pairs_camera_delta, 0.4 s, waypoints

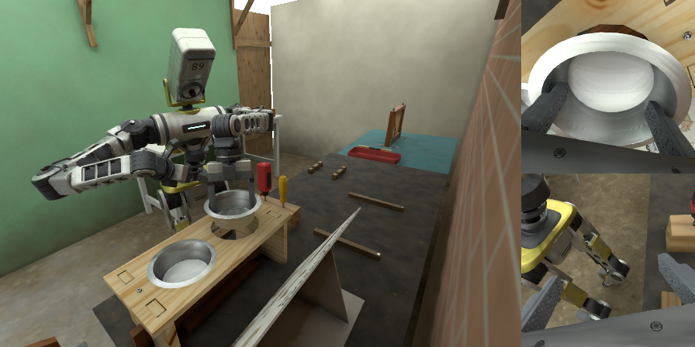R -242 16 840, 32 20 93, 93 10 -34, 110. L -73 86 650, 7 99 15, 99 -8 7, 89. Base. Camera 561, -4 -91 -40

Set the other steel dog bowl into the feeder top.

R: position x=+0 y=+0 z=+1 rotation rx=-0.3 ry=+0.1 rz=+0.0 grip=+1 | L: position x=-2 y=+4 z=+2 rotation rx=-0.1 ry=+0.1 rz=+0.1 grip=+3 | base forward=+0 left=+0 turn_left=+0.0
